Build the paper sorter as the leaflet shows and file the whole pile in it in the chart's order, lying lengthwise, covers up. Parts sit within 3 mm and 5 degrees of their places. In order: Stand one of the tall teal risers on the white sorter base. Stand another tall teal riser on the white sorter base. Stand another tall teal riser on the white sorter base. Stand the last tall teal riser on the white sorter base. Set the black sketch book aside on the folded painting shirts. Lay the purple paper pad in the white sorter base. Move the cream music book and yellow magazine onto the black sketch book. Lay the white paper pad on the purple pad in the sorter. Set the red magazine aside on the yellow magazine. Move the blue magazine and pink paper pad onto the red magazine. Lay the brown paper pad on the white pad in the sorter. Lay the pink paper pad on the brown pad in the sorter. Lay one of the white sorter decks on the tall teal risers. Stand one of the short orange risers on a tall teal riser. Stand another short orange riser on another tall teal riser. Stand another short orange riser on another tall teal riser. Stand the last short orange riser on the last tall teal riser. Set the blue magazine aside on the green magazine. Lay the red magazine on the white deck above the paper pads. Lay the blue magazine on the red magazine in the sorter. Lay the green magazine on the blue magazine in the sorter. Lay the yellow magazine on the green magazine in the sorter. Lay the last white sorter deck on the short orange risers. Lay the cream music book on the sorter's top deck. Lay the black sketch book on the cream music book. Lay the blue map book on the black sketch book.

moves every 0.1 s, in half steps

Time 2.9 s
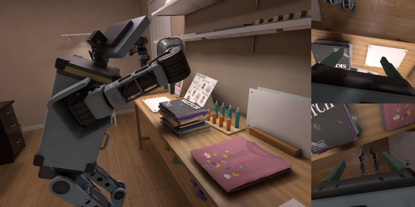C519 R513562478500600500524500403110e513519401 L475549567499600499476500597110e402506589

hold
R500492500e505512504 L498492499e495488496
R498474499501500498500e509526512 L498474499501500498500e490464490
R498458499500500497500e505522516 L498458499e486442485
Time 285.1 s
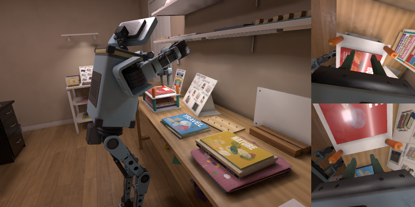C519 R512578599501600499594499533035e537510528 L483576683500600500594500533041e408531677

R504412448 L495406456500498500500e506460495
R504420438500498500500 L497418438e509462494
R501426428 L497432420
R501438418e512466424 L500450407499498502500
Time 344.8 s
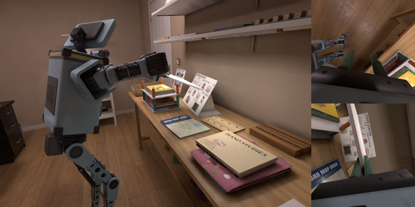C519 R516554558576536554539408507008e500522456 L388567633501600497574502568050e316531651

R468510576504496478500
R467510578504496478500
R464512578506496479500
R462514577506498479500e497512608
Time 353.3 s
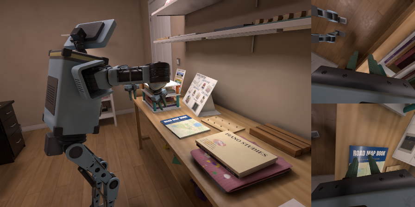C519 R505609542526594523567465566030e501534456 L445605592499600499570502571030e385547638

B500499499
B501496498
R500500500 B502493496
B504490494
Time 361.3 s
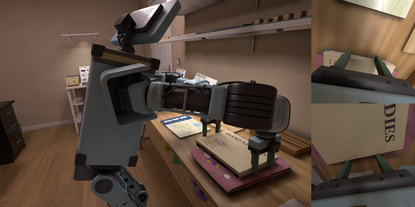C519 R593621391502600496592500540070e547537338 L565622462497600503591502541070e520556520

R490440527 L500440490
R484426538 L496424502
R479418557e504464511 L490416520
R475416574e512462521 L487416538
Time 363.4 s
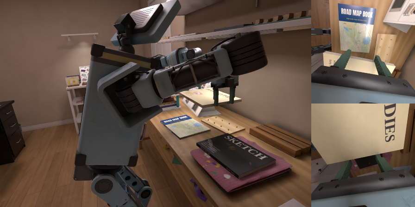C519 R573573442501600495596501528070e557512369 L552574515498600503596501529070e499533565

B500502501
B500505503
B500509505
B500513506
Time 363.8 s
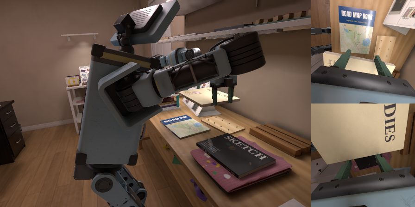C519 R572573446501600495596501529070e557512372 L551574519498600503595501530070e498533567

B501517508
B501520510
B501522511
B501525512
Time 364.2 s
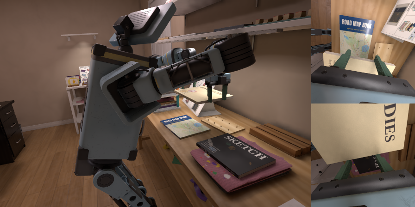C519 R569573459501600495595501532070e556512383 L546574531498600503594501533070e492533577

B500528514
B500530516
B501533517
B501535517
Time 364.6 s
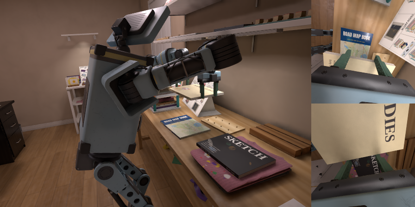C519 R564573477501600495593500536070e555512401 L537574548498600503593501538070e481533591

B501536518
B501537519
B501537519
B501538519
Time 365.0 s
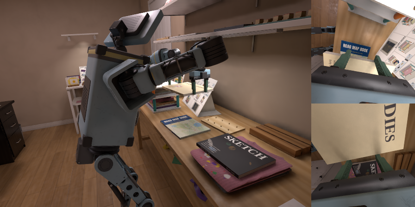C519 R557573500502600495591501542070e552512422 L526574569497600503590501543070e468533608

B500538519
B500538519
B501538519
B501537518
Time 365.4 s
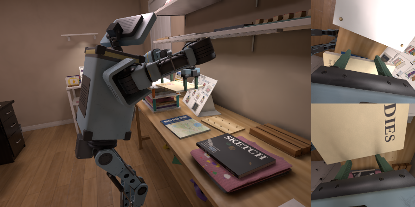C519 R548573522502600495588500547070e548512444 L513574589497600502588501548070e453533625

B501535518
B501533517
B501531516
B500529514
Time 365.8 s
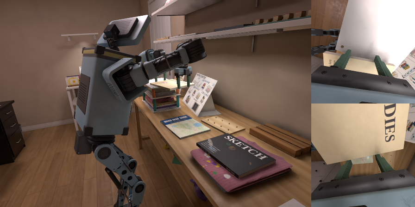C519 R540573540502600495586501551070e543512464 L501574606497600502585501552070e439533639

B500527513
B501524512
B501520511
B501517509
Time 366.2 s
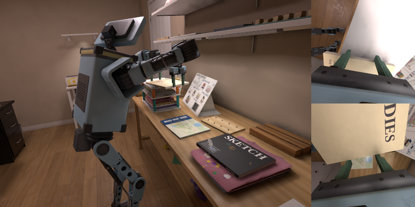C519 R533573553502600495584501554070e539512477 L492574617497600502583501555070e428533648

B500514507
B500511505
B500507504
B500503502
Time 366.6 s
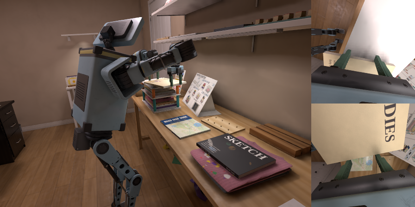C519 R530573558502600495583500556070e537512484 L489574622497600502582501557070e423533653

hold
hold
hold
hold
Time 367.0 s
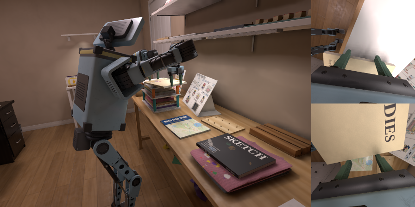C519 R530573558502600496583501556070e537512484 L489574621497600502582501557070e423533653

hold
hold
R483494530506500502500 L507494500494504498500
R476494549506502502500 L505494524494506498500
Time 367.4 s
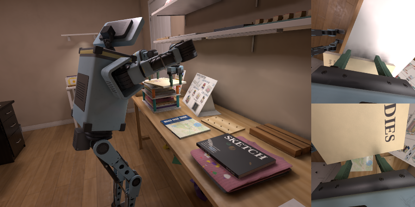C519 R530573559502600495583501555070e537512485 L489574623497600502583502556070e423533653

R469492572506506502500 L502494547494508498500
R463492585507508500500 L502494564494510498500
R459492594507510500500e477490580 L502492574494512498500
R455492599507512500500 L503492580494514498500
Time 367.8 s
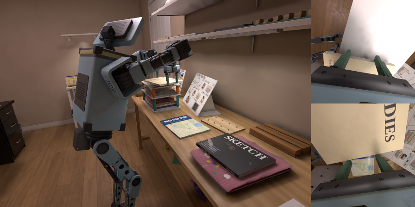C519 R524573575502600494587501548070e534511500 L487574642497600502587502549070e417533656

R454490601507512500500 L504492581494516498500
R454492601509512502500 L505494579496516499500
R456494602509512502500e456502585 L505496579496516499500
R457498600510512500500 L505498576494516498500
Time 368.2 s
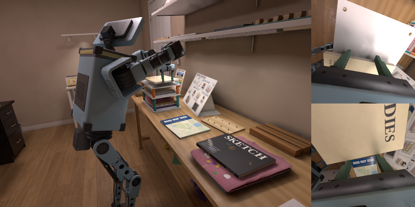C519 R516573594501600494592501539070e526511518 L486574664498600502592502540071e414533657

R459502594508512499500 L504502568494514498500
R463506585507510500500 L502506557496512499500
R471504571 L506506539496510499500
R479500554510504500500 L508504519
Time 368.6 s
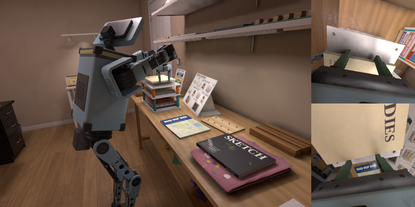C519 R511575608501600494594501534071e517515533 L485576679498600502594501535071e414534657

R485496534 L510498497496506499500
hold
hold
R491494516507500500500 L508496479
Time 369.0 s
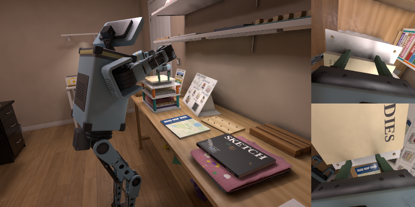C519 R510575609502600495594500533071e515516534 L485576681498600503594501534071e415534657

hold
R491498516 L508498479
R491510516508500499500 L510510477495504496500e499500502
R489522514510502497500e500502503 L510524477
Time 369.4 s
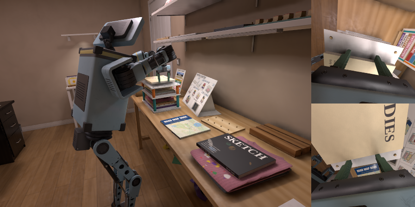C519 R510577609503600495594499533071e516517535 L485578681499600503594500534071e414534657

R488526516e499502502 L511528478495504496500
R491520516e500506503 L510522480
R493512512507500500500 L508512483
R494502508 L505504486494504498500
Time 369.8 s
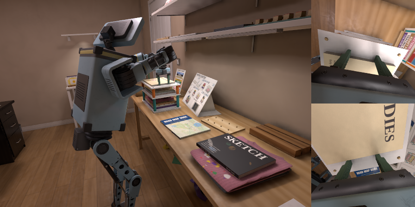C519 R510581609504600496594498533070e516518534 L485582681500600503594499534071e413536658

L506502489
hold
hold
R498500503 L501500498
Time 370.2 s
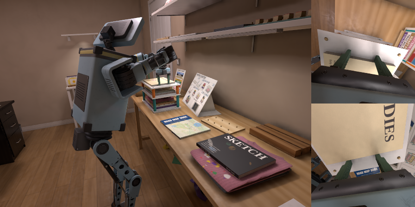C519 R510581609503600497594498533070e517518534 L485582681500600502594499534071e413536658

R500498497 L498498506
R502494491 L496492512
R505486486 L495484514
R505474486 L496474509
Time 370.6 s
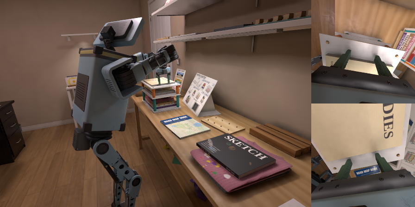C519 R510579607503600499594497533070e518516532 L484580683500600501595499532070e413536658

R504466488 L498466503
R508466479 L502468487
R518472463500500500460 L508474466500500500460
R529476442e532476444 L517476440
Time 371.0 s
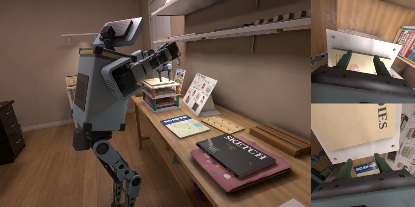C519 R512573602503600499594497533066e521513526 L485574680501600501595499532064e413533657

R535478424e538474426 L524478418500498500500
R539482412499496502500e541480416 L525482404500496500500
R541486408499492502500e539488412 L526486399500494500500e519492492
R543492410499492502500e536496409 L526492399500492500500e527492488
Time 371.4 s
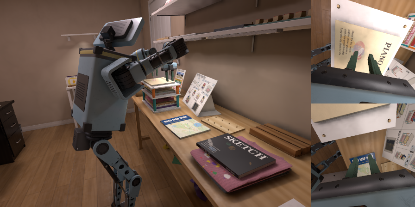C519 R522569581503600499593498536030e530508508 L491570657500600501593499536030e416532656

R543488410500492500500e530496407 L526488399498492499500e529492484
R543494407499490502500e525502406 L524494398497492500500e536496482
R543498407499490502500e521510406 L525498396497490500500
R544500408499490502500e514508405 L525498396500490500500
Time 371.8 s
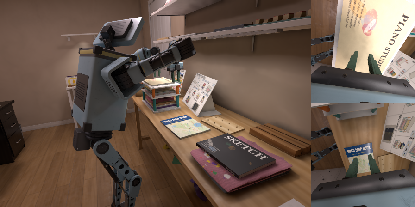C519 R532568561503600499590498543030e536509487 L497569635500600500591500542030e424530652

R546502409499490502500 L525500396498490499500
R546508409499490502500 L524508398497490500500
R545510411500490500500 L524510398498490499500
R545516411500490500500 L524514398498490499500
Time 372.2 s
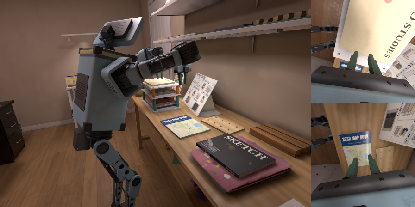C519 R542570541502600500587498550030e537513466 L503570612500600500587500549030e434531645

R546524412499490502500e490526417 L524520398498490499500e551502459
R547534418499490502500e488528426 L523530402499492502500
R545544424500490500500e486532432 L523540407499492502500
R543560432500490500500 L524554415498490499500
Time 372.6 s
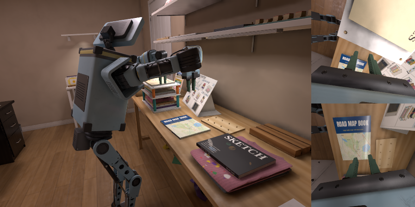C519 R552578523501600500583499556030e535520450 L508577591499600499583501555030e445533635

R541572446500490500500 L524568425498490499500
R538586459499490502500 L520584440498490499500
R536588469500490500500 L519588452498492499500
R532592474500492500500 L518594459498492499500
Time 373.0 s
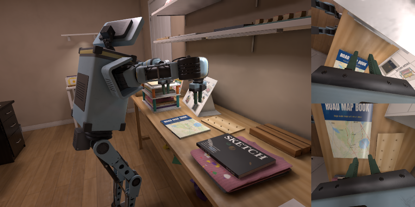C519 R560597515500600500578500563030e533529443 L512596578499600498579502561030e452542627

R530592477500494500500e503524500 L516594462498492499500
R528584479501496498500 L515588466
R525570484501496498500 L513576472498498499500e513534470
R518552486 L511554478498498499500
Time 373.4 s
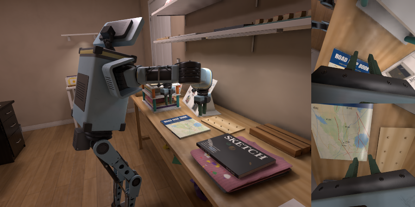C519 R565614510500600500576500566030e534534444 L515614571499600498577502564030e456552620

R512536491 L508538486
R506518495 L503520492
L500506497
hold
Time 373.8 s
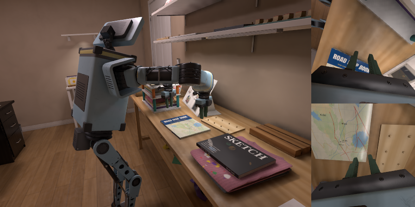C519 R567617509500600500576500566030e535536444 L516618570500600498577502564030e456554617

hold
hold
B500498499
B500494497
B500490495
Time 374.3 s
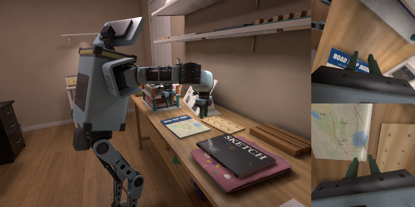C519 R567617509501600500576500565030e535536443 L516618570500600498577502564030e457554616

R501502498 B500487493
B500484492
B500480490
B499477488
